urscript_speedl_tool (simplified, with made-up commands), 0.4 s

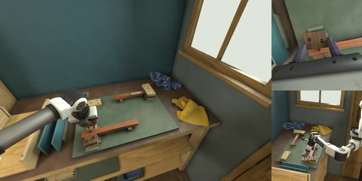R -236 495 378, -9 95 29, 96 0 29, 57. Base. Camera 593, 0 61 79, 100 0 0

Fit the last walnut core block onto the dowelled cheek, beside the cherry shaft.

speedl(in_tool([0.001, 0.000, 0.007, 0.00, 0.00, 0.00]), a=5)
rq_move(146)
set_base([0.000, 0.000, 0.000])
